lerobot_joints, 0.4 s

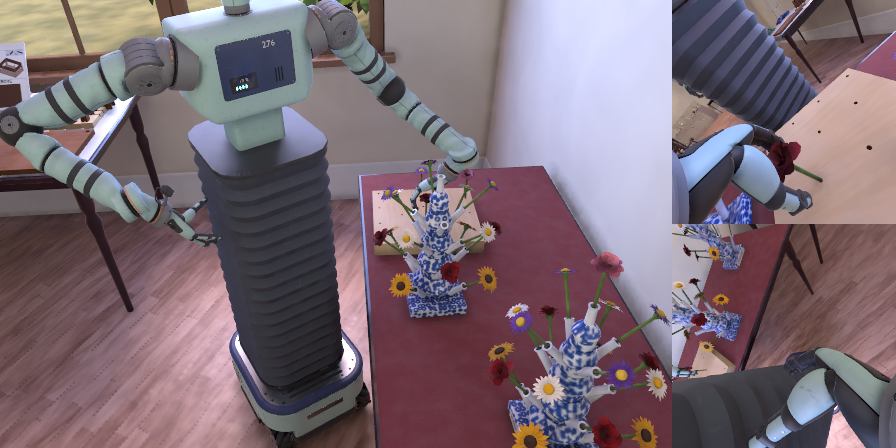R joints -28 75 -30 129 -95 39 -133, 122 -202 1001, -33 92 -22, 54 -1 -84, 81, tips 13 -10 103, 18 89 104, 3 90 105. L joints -10 39 1 70 108 -112 -99, 173 441 816, 0 -1 -100, 38 93 -1, 54, tips 13 -6 105, 20 -74 105, 5 -73 105. Torso joints 441. Base. Camera 1235 -427 1781, -71 37 -60, 50 87 -6
{"right_j1.pos": -28.0, "right_j2.pos": 74.7, "right_j3.pos": -29.8, "right_j4.pos": 129.4, "right_j5.pos": -95.2, "right_j6.pos": 38.6, "right_j7.pos": -133.4, "right_grip.pos": 100, "right_thumb_x.pos": 12.6, "right_thumb_y.pos": -10.4, "right_thumb_z.pos": 103.3, "right_index_x.pos": 17.8, "right_index_y.pos": 89.0, "right_index_z.pos": 104.3, "right_middle_x.pos": 3.4, "right_middle_y.pos": 89.6, "right_middle_z.pos": 105.3, "left_j1.pos": -9.9, "left_j2.pos": 39.1, "left_j3.pos": 0.9, "left_j4.pos": 69.6, "left_j5.pos": 107.7, "left_j6.pos": -111.7, "left_j7.pos": -99.3, "left_grip.pos": 68, "left_thumb_x.pos": 13.0, "left_thumb_y.pos": -6.2, "left_thumb_z.pos": 104.5, "left_index_x.pos": 20.0, "left_index_y.pos": -74.0, "left_index_z.pos": 105.5, "left_middle_x.pos": 5.4, "left_middle_y.pos": -72.6, "left_middle_z.pos": 105.3, "t1.pos": 441.4, "forward.pos": 0.0, "left.pos": 0.0, "turn_left.pos": 0.0}

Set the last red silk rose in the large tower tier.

{"right_j1.pos": -28.0, "right_j2.pos": 74.7, "right_j3.pos": -29.8, "right_j4.pos": 129.4, "right_j5.pos": -95.3, "right_j6.pos": 38.6, "right_j7.pos": -133.4, "right_grip.pos": 100, "right_thumb_x.pos": 12.6, "right_thumb_y.pos": -10.3, "right_thumb_z.pos": 103.3, "right_index_x.pos": 17.8, "right_index_y.pos": 89.0, "right_index_z.pos": 104.3, "right_middle_x.pos": 3.4, "right_middle_y.pos": 89.6, "right_middle_z.pos": 105.3, "left_j1.pos": -8.2, "left_j2.pos": 37.5, "left_j3.pos": 0.6, "left_j4.pos": 65.4, "left_j5.pos": 104.5, "left_j6.pos": -109.7, "left_j7.pos": -102.4, "left_grip.pos": 62, "left_thumb_x.pos": 12.0, "left_thumb_y.pos": -8.1, "left_thumb_z.pos": 104.6, "left_index_x.pos": 19.9, "left_index_y.pos": -71.0, "left_index_z.pos": 105.4, "left_middle_x.pos": 5.4, "left_middle_y.pos": -70.8, "left_middle_z.pos": 105.3, "t1.pos": 441.4, "forward.pos": 0.1, "left.pos": 0.1, "turn_left.pos": 0.0}
